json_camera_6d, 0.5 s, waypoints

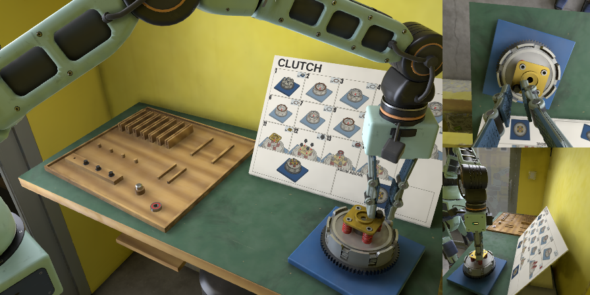R 282 103 693, 6 84 54, -98 -6 19, 18. Base. Camera 610, -6 -84 -54
{"arm": {"position": [0.282, 0.103, 0.693], "rotation": [-0.195, 0.542, -0.818, -0.979, -0.061, 0.193], "gripper": 0.018}, "base": [0.000, 0.000, 0.000]}

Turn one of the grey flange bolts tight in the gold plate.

{"arm": {"position": [0.281, 0.103, 0.693], "rotation": [0.758, 0.321, -0.568, -0.650, 0.444, -0.617], "gripper": 0.018}, "base": [0.000, 0.000, 0.000]}
